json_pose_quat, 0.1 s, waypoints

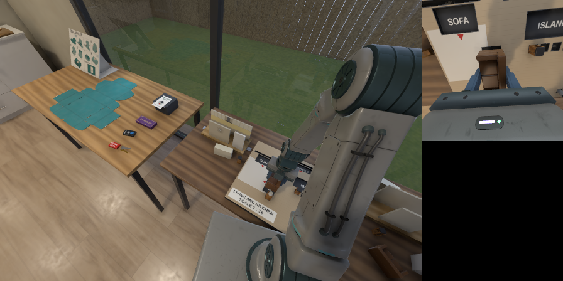R 400 0 84, 0 0 -100, -27 -96 0, 50. Base. Camera -4 173 777, 60 19 -78, 30 -95 0
{"arm": {"position": [0.400, 0.000, 0.084], "rotation": [0.000, 0.991, -0.135, 0.001], "gripper": 0.050}, "base": [0.000, 0.000, 0.000]}

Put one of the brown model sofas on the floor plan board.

{"arm": {"position": [0.400, 0.000, 0.080], "rotation": [0.000, 0.991, -0.136, 0.001], "gripper": 0.037}}
